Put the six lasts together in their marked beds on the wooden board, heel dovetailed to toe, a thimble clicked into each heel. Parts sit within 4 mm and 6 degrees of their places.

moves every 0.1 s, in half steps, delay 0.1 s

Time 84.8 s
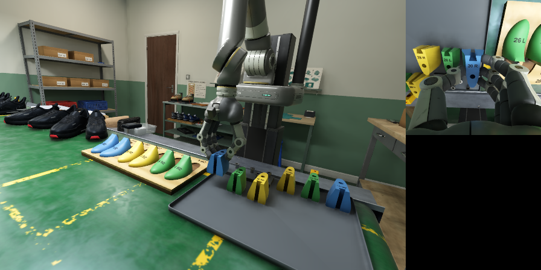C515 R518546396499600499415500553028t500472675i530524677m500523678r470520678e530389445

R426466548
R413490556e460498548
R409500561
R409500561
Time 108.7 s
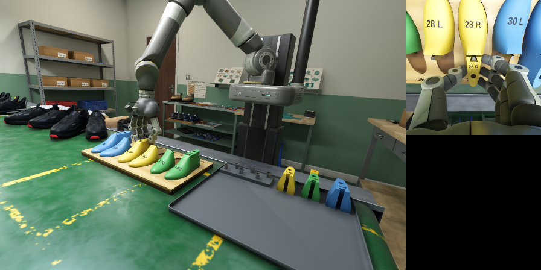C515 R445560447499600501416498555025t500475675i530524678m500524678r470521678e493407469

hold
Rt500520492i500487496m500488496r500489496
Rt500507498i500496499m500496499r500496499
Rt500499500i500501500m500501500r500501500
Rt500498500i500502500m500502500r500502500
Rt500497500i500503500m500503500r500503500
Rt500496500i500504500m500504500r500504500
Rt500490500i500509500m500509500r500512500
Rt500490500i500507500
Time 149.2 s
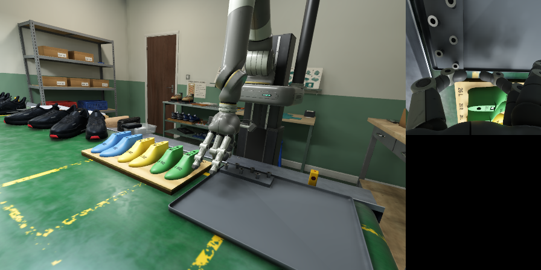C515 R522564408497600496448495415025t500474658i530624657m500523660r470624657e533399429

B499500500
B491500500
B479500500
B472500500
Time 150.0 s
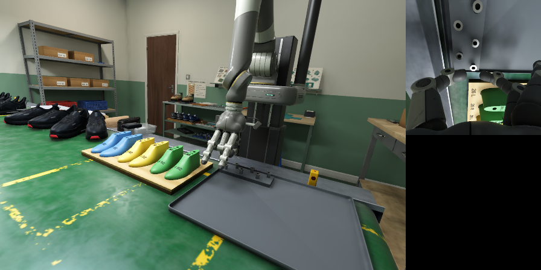C515 R528564416497600495448494415025t500474658i530624657m500523660r470624657e539398437

hold
hold
hold
hold
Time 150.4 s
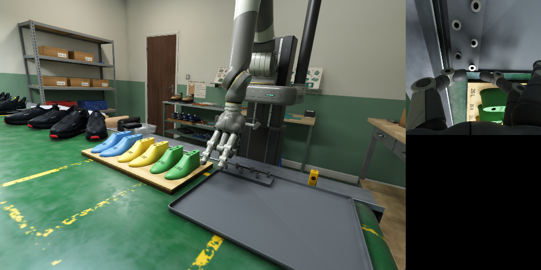C515 R528564416497600495448495415025t500474658i530624657m500523660r470624657e539398437

hold
hold
hold
hold
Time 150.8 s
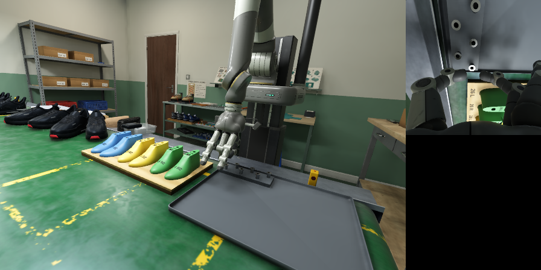C515 R528564416497600496448495415025t500474658i530624657m500523660r470624657e539398437

hold
hold
R498518500
R498534500
R498542500500502500500
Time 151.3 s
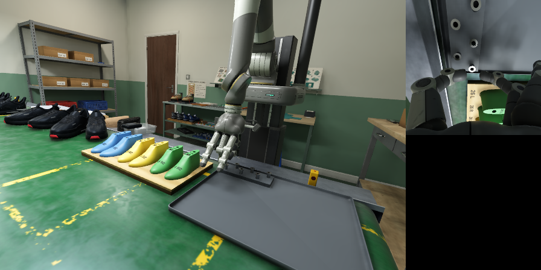C515 R527568416498600496448495415025t500474658i530624657m500523660r470624657e537402434

R498538500
R500522502
hold
hold
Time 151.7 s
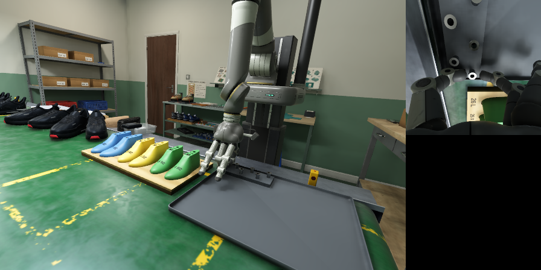C515 R527573416498600496447495415025t500474658i530624657m500523660r470624657e535406430

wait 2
Rt500506500m500495500
R500500500
hold
Rt500504500m500495500
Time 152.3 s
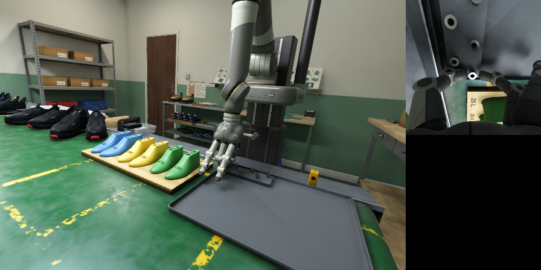C515 R527573416497600496447495415018t500479658i530624657m500519660r470624657e535406430

hold
Rt500503497i500497502m500491496r500497503
Rt500510493i500493505m500482489r500493506
Rt500513491i500492506m500478485r500493506
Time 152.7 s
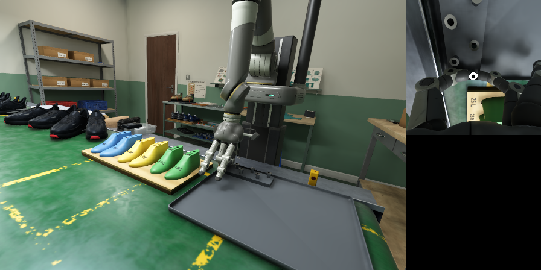C515 R527573416497600496447495415013t500480658i530623658m500516660r470624658e535406430

R500494500t500511493i500492506m500482489r500492506
R500480500t500512494i500493505m500481490r500492506
R500458500t500511495i500492505m500482491r500492506
R500436500t500510495i500492505m500483492r500492505
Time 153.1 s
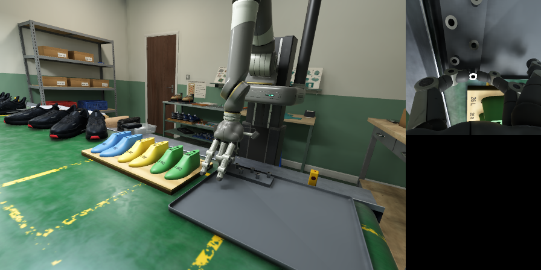C515 R527570416497600495447495415011t500481657i530613665m500515658r470614665e537402434

R490420501t500509495i500493504m500484492r500492505
R474414501t500508496i500495504m500486493r500492505
R448434503i500495503m500487494r500492505
R418468502t500507497i500495503m500488494r500492505
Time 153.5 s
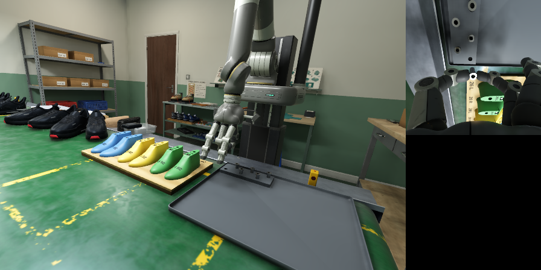C515 R523553416497600495447494415011t500481657i530606670m500515659r470605671e540390449

R400496501t500506497i500493504m500489495r500494503
R400506501
R418508502t500506497i500495503m500490495
R440506503i500494503r500498501
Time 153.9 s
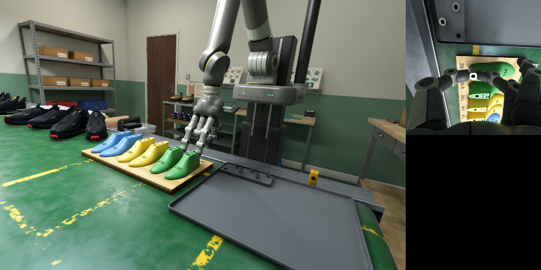C515 R503552417498600496447495415012t500481657i530599674m500515659r470598675e528393453

R464504500t500505498r500497501
R486502501m500491496
hold
hold
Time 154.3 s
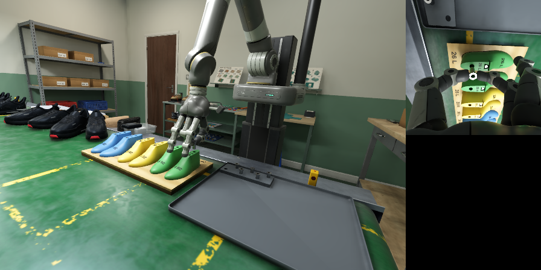C515 R496553417498600496447495415012t500481658i530595676m500515659r470595676e525395453

hold
hold
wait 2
R502510498
R502518496
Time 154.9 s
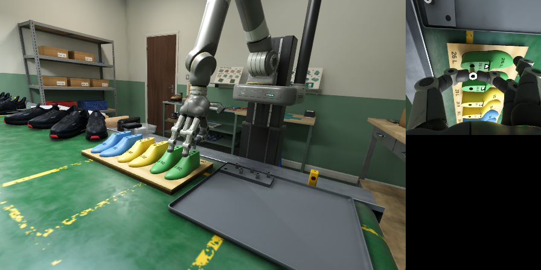C515 R496553417497600496447495415012t500481658i530594676m500515659r470594676e525395453

R502520498
R500516500
hold
hold
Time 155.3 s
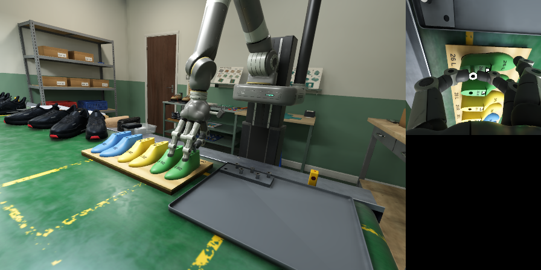C515 R497557417497600496447495415012t500481658i530594676m500515659r470594676e524397450

hold
hold
R500506500t500503499m500496498
R500512500t500499500m500499500
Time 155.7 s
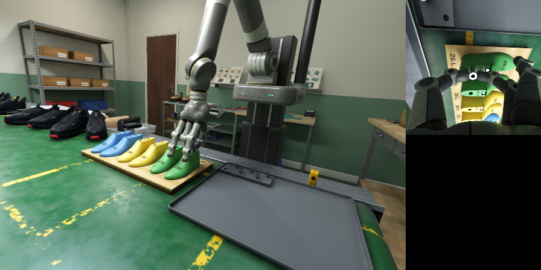C515 R497557417497600496447495415012t500480658i530594676m500516660r470594676e523398450

R500510500t500498500m500501500
Rt500497500m500502500
R500500500t500496500m500504500
R500498498t500494500i500509496m500506500r500509496
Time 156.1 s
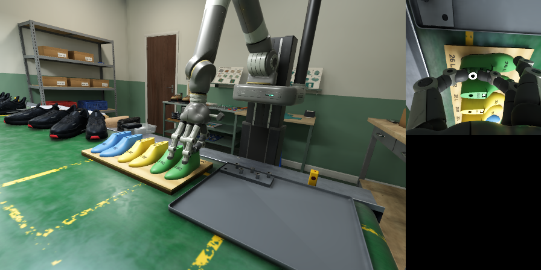C515 R497558416497600496447495415017t500478658i530594676m500518660r470594676e523398449

R496490494t500496500i500519490m500506500r500519490
R491484488t500498500i500520489m500504500r500523486
R487494481i500518488r500519486
R485508475i500513490r500511491
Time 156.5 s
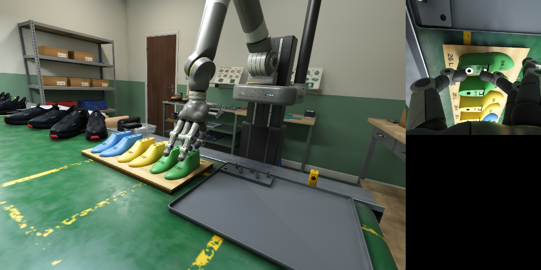C515 R495556414497600495447495415026t500474658i530614666m500523660r470616664e523398450

R489518481i500510492r500508493
R494520490r500505496
R496522494i500503497r500504497
R496528492
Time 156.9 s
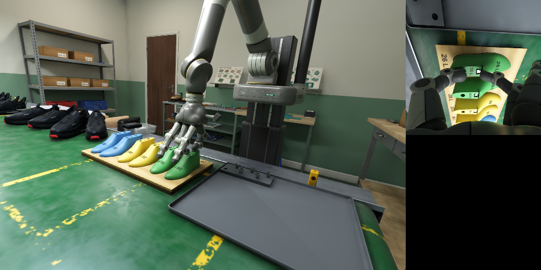C515 R494559412498600496447496415027t500474655i530624657m500524660r470624657e521401447

Rt500500504
R494522490i500504496
Rt500501506i500505496
hold
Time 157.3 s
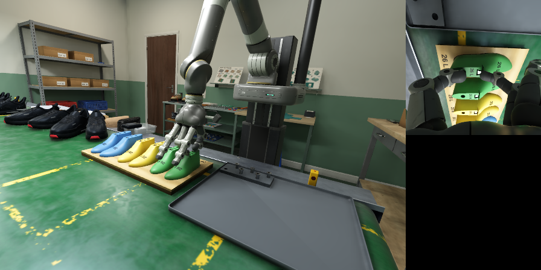C515 R494559412499600497447497415027t500474654i530621660m500524660r470625657e521401446

R496520492t500501507i500504496
R496508492i500501499
R498490492t500501508
R514470497
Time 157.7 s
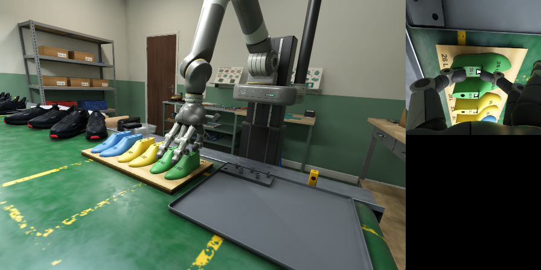C515 R493558411498600497447496415027t500473659i530625657m500524660r470625657e522400447

R538454506
R567460513t500501498
R587486518t500500496
R593506517
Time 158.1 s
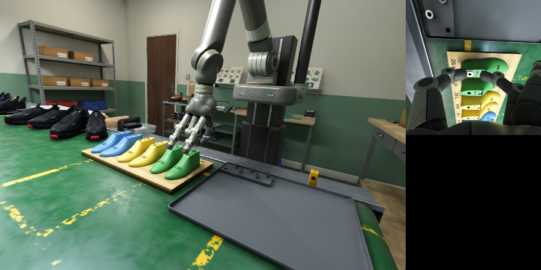C515 R507551413497600495447495415026t500475660i530625657m500524660r470625657e532392450

R591514517
R591524519
R587534518
R579542516
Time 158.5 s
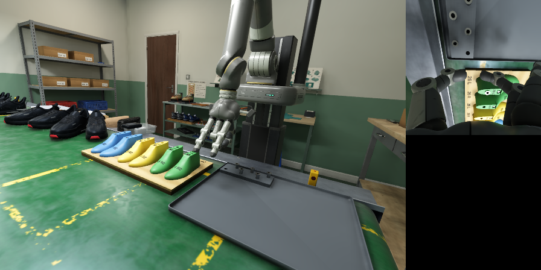C515 R526556417497600495447495415026t500474658i530625657m500524660r470625657e541392444

R569544515
R553536511
R534524506
R516512503
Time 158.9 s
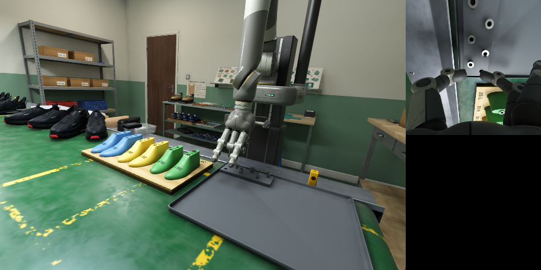C515 R538564420497600496447495415026t500474658i530625657m500524660r470625657e546397435

hold
hold
hold
hold
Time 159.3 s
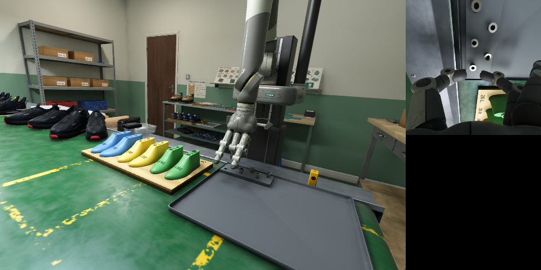C515 R539564420497600496447495415026t500474658i530625657m500524660r470625657e546397435

R498518498
R496536498
R498542500
R500538500
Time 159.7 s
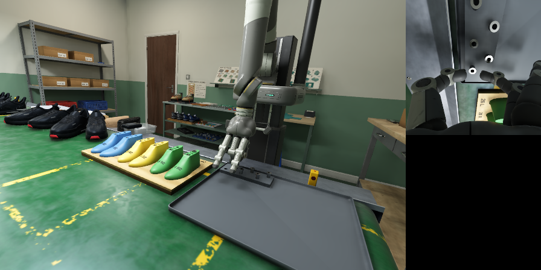C515 R538570419498600496447495415026t500474658i530625657m500524660r470625657e544403430

R500522502
hold
hold
R500500500
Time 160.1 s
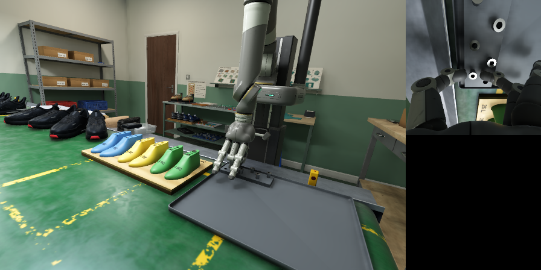C515 R538573420497600496447495415026t500474658i530625657m500524660r470625657e543406427

Rt500504500m500496500
Rt500505500m500495500
Rm500495500
Rt500504500m500495500
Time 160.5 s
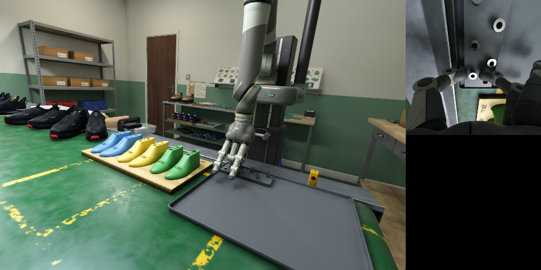C515 R538573420497600496447495415018t500478658i530625657m500520660r470625657e543406427

Rt500503500m500496500
Rt500503500
Rt500501498i500499501m500495498r500499501
Rt500507495i500495504m500486492r500494505
R500498500t500512492i500493506m500478486r500493506
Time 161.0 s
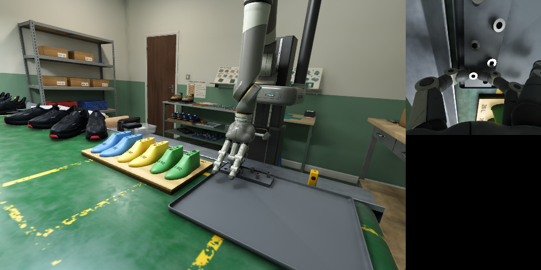C515 R538573420497600496447495415013t500480658i530624658m500516660r470624658e543406427

R500488500t500511493i500493506m500481488r500493506
R500474500t500511495i500492506m500482491r500492506
R500454502t500510495i500492506m500484492r500492506
R498436500t500509496i500492506m500485493r500492506
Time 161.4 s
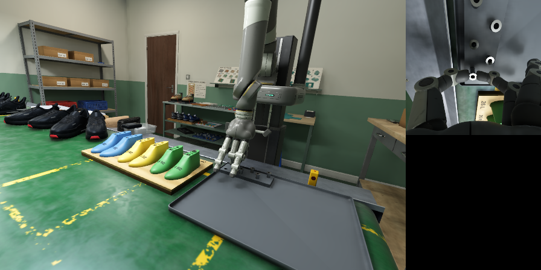C515 R538568419497600495447495415011t500481657i530614666m500515659r470614666e545400432

R492420502t500508496i500492505m500486493r500492505
R480416503t500507497i500492505m500488494r500492505
R448442507m500489495r500493504
R416474510t500506497i500493504m500490495r500493504
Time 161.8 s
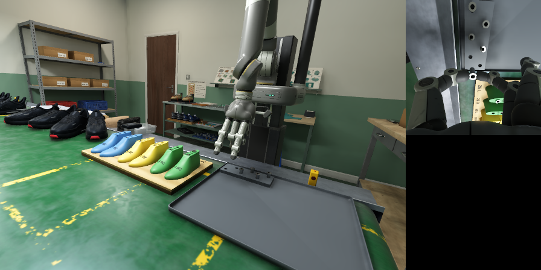C515 R533551420497600495447494415011t500481657i530605671m500515659r470605671e547388448

R400494511r500494503
R399500513t500505498m500491496r500495503
R401500513i500497501r500496502
R403500513i500497501m500492496r500496501
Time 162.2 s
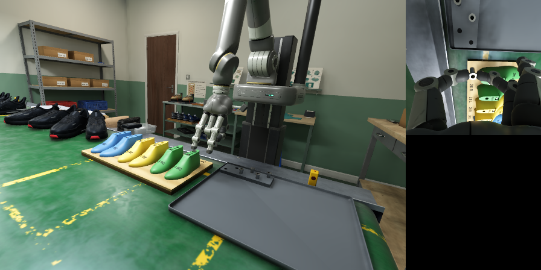C515 R511551423498600495447495415012t500480657i530600674m500515660r470599675e533389455

R403500513500500502500t500505498r500498500
R405502513t500504498i500496501r500498501
R411504512r500498501
R418506510m500493496r500498501
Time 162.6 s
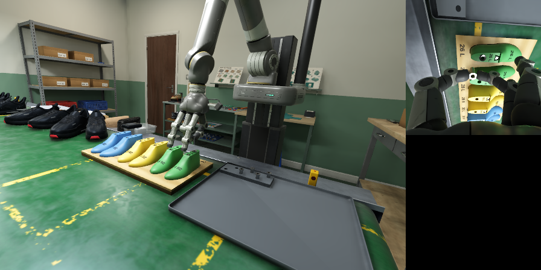C515 R490551426497600496448495415012t500480658i530595676m500515660r470596676e522393460

R436506507
R458506506
R480502503
Rt500505498m500491496
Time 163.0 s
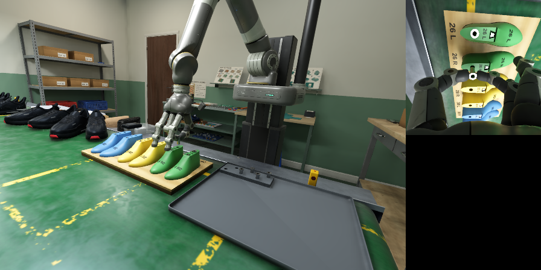C515 R480552427497600496448495415012t500480658i530594676m500515660r470594676e517396462

R500500500
Rt500506497
hold
hold
